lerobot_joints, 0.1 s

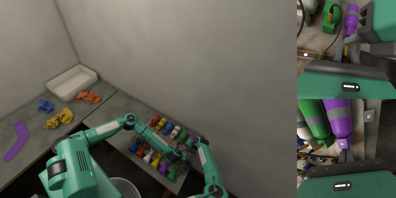R joints 96 32 -123 72 -55 56 17, 696 -207 32, -4 32 -95, 13 -94 -32, 2. L joints 79 -9 -105 73 38 -67 -64, 658 -209 36, 67 -12 -73, 16 -94 31, 26. Torso joints 623. Base. Camera 154 -285 1145, 48 44 -76, 69 -73 1
{"right_j1.pos": 95.8, "right_j2.pos": 32.1, "right_j3.pos": -123.0, "right_j4.pos": 72.4, "right_j5.pos": -55.0, "right_j6.pos": 56.0, "right_j7.pos": 17.0, "right_grip.pos": 2, "left_j1.pos": 79.2, "left_j2.pos": -8.7, "left_j3.pos": -104.5, "left_j4.pos": 72.6, "left_j5.pos": 38.0, "left_j6.pos": -67.4, "left_j7.pos": -64.4, "left_grip.pos": 23, "t1.pos": 623.3, "forward.pos": 0.0, "left.pos": 0.0, "turn_left.pos": 0.0}

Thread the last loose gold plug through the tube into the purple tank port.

{"right_j1.pos": 95.8, "right_j2.pos": 32.1, "right_j3.pos": -123.0, "right_j4.pos": 72.4, "right_j5.pos": -55.0, "right_j6.pos": 56.0, "right_j7.pos": 17.0, "right_grip.pos": 0, "left_j1.pos": 79.2, "left_j2.pos": -8.8, "left_j3.pos": -104.5, "left_j4.pos": 72.4, "left_j5.pos": 38.2, "left_j6.pos": -67.4, "left_j7.pos": -64.6, "left_grip.pos": 0, "t1.pos": 623.3, "forward.pos": 0.1, "left.pos": 0.0, "turn_left.pos": 0.0}
